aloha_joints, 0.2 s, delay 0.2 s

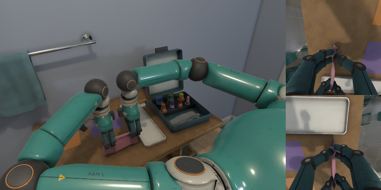R joints 137 14 -73 71 99 -95 -87, 447 178 71, 0 0 -100, -100 9 0, 0, tips 0 -7 143, 12 6 145, -12 6 145. L joints 110 92 -59 119 -75 96 51, 457 283 71, 0 0 -100, 100 -9 0, 0, tips 0 8 143, 12 -7 145, -12 -7 145. Torso joints 267. Camera -40 427 593, 71 -45 -54, -56 -83 -5
[1.924, 1.608, -1.025, 2.082, -1.317, 1.676, 0.886, 0.00, 0.000, 0.008, 0.143, 0.012, -0.007, 0.145, -0.012, -0.007, 0.145, 2.396, 0.242, -1.274, 1.235, 1.728, -1.662, -1.527, 0.00, 0.000, -0.007, 0.143, 0.012, 0.006, 0.145, -0.012, 0.006, 0.145, 0.267]

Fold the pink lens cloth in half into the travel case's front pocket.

[2.016, 1.520, -0.987, 2.069, -1.289, 1.748, 0.976, 0.00, 0.000, 0.005, 0.142, 0.012, -0.005, 0.145, -0.012, -0.005, 0.144, 2.443, 0.354, -1.266, 1.357, 1.771, -1.692, -1.483, 0.00, 0.000, -0.005, 0.142, 0.012, 0.004, 0.144, -0.012, 0.004, 0.144, 0.266]
